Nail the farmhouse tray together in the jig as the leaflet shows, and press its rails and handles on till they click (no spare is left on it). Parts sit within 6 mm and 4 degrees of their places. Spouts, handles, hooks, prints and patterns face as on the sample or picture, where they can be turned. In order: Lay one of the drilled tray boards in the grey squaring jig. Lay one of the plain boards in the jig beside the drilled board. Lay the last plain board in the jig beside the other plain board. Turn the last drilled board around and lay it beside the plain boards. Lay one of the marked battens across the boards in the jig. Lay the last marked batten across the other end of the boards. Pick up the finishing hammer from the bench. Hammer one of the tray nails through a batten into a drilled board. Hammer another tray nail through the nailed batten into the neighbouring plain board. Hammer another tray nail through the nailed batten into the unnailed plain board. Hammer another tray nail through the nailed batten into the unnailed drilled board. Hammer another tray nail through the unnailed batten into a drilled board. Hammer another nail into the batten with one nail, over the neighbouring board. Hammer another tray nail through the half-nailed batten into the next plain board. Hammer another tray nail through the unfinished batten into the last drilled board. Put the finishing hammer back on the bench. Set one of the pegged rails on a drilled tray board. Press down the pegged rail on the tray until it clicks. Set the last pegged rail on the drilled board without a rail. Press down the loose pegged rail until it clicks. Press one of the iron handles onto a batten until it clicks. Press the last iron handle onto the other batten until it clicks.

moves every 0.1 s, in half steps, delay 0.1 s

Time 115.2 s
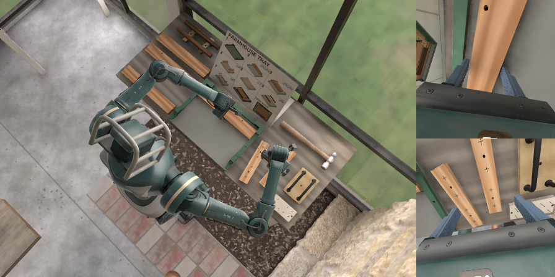C574 R548912329500600500573500432110e524880262 L495935404512599511433516428064e424858424

L518498519
L519500520
L515500516
hold
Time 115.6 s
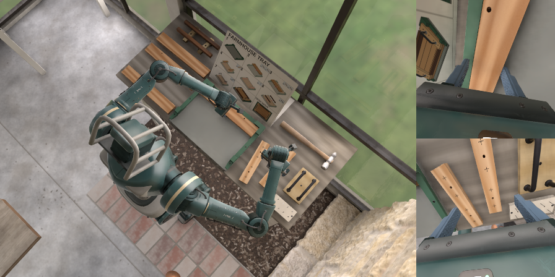C574 R548912329500600500573500432110e524880262 L499935408513598513433519428064e424858423

hold
hold
L494472514
L484448529
L464456558500500500500
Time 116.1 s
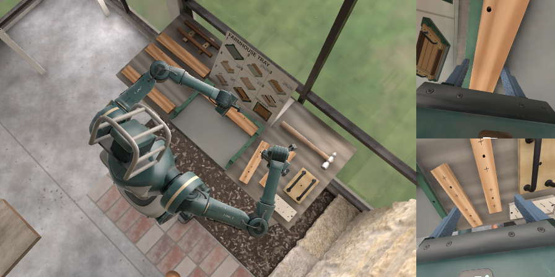C574 R548912329500600500573500432110e524880262 L498933409513598513433518428065e424857424

L444482583497500503500
L434496587496500504500
L434496587496500504500e431490540
L435498586496500504500
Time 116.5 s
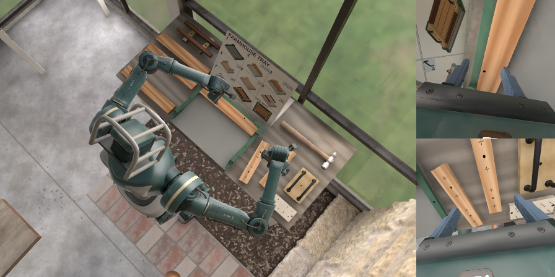C574 R548912329500600500573500432110e524880262 L488927424511599511433516428064e411853433

L434498587496500504500
L434500587497500506500
L435498586497500506500
L435498586496500504500
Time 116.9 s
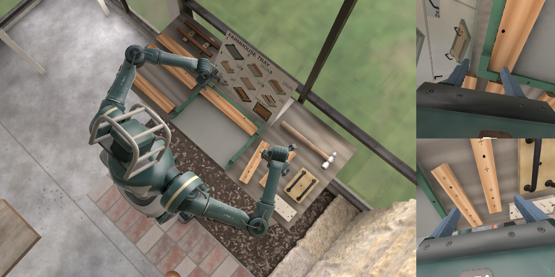C574 R548912329500600500573500432110e524880262 L473927443508599508432511427064e396853440

L434498587496500504500
L434500587496498504500
L437498587496498504500
L437498584496500504500
